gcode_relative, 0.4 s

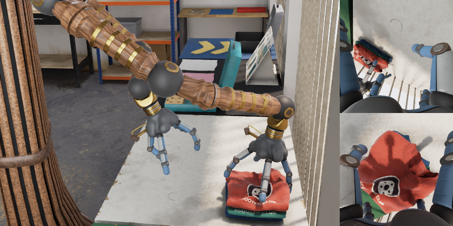R 717 -435 67, -25 3 -97, 92 -29 -25, 195, tips 0 -109 178, 146 0 157, 0 110 179, -145 0 158. L 465 -305 145, 44 -14 -88, -79 41 -46, 119, tips 0 69 179, 146 0 157, 0 -70 178, -146 0 158. Base. Camera 196 -1727 911, 15 91 -39, 98 -18 -3

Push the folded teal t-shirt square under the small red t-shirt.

T1 G91 G1 X8.7 Y-2.4 Z4.3
T2 G91 G1 X0.0 Y0.0 Z0.0 A0.0 B0.0 C0.0 S119.6
